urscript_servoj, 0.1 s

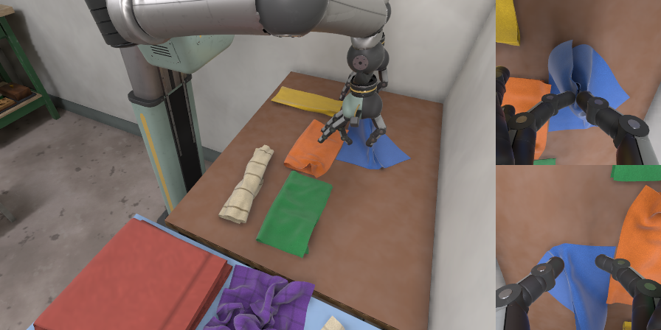R joints 103 8 -112 93 -67 1 -9, 550 11 918, 18 3 -98, -98 -7 -19, 33, tips 0 -25 145, 23 99 132, 0 26 147, -23 100 131. L joints 109 44 -115 114 -70 -4 -19, 529 227 939, 19 2 -98, 98 4 19, 0, tips 0 7 145, 23 -78 145, 0 -11 146, -23 -79 145. Torso joints 732. Base. Camera 565 -669 1429, -33 63 -70, 89 45 -2
servoj([1.7980, 0.1437, -1.9481, 1.6290, -1.1667, 0.0198, -0.1639]) # right
rq_move(189) # right
set_thumb([0.000, -0.025, 0.145]) # right
set_index([0.023, 0.099, 0.132]) # right
set_middle([0.000, 0.026, 0.147]) # right
set_ring([-0.023, 0.100, 0.131]) # right
servoj([1.8950, 0.7688, -2.0091, 1.9890, -1.2293, -0.0628, -0.3396]) # left
rq_move(255) # left
set_thumb([0.000, 0.007, 0.145]) # left
set_index([0.023, -0.078, 0.145]) # left
set_middle([0.000, -0.011, 0.146]) # left
set_ring([-0.023, -0.079, 0.145]) # left
set_torso([0.732])
set_base([0.000, 0.000, 0.0000])

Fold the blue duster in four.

servoj([1.7752, 0.1239, -1.9858, 1.5553, -1.0952, 0.0398, -0.2579]) # right
rq_move(165) # right
set_thumb([0.000, -0.032, 0.145]) # right
set_index([0.023, 0.103, 0.129]) # right
set_middle([0.000, 0.031, 0.147]) # right
set_ring([-0.023, 0.102, 0.129]) # right
servoj([1.8834, 0.7556, -2.0089, 1.9699, -1.2269, -0.0572, -0.3270]) # left
set_thumb([0.000, -0.006, 0.138]) # left
set_middle([0.000, 0.009, 0.137]) # left
set_ring([-0.023, -0.080, 0.145]) # left
